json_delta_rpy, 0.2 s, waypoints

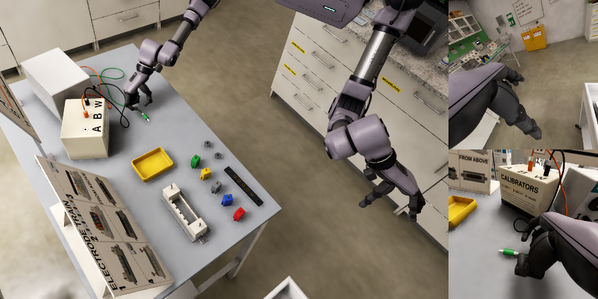R 386 -438 32, 20 41 -89, 85 -53 -5, 14, tips 15 26 109, 23 66 109, 5 44 74, -11 40 66, -27 38 60. L 513 423 324, 21 20 -96, 22 -96 -15, 96, tips 15 12 123, 26 -105 124, 5 -106 125, -16 -106 122, -40 -102 103. Base. Camera 1057 148 1012, -56 -18 -81, -47 87 13

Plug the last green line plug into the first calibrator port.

{"right": {"position": {"x": 8.3, "y": 19.9, "z": -22.0}, "thumb": {"thumb_x": 0.1, "thumb_y": -0.1, "thumb_z": -0.4}, "index": {"index_x": 0.1, "index_y": 0.7, "index_z": -0.1}, "middle": {"middle_x": 0.0, "middle_y": -0.4, "middle_z": -0.4}, "ring": {"ring_x": -0.2, "ring_y": -0.4, "ring_z": -0.6}, "little": {"little_x": -0.4, "little_y": 0.4, "little_z": -0.6}}, "left": {"position": {"x": 0.1, "y": 0.6, "z": 0.4}}}
